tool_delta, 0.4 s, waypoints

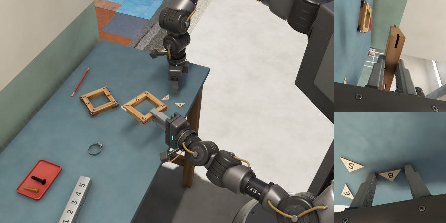R 40 1000 1086, 0 100 0, 9 0 100, 50. L -33 890 827, -69 1 72, 0 -100 0, 19. Camera 1014, 1 73 69, 100 -1 0

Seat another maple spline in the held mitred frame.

R499500504500500500500 L500500500500501499481
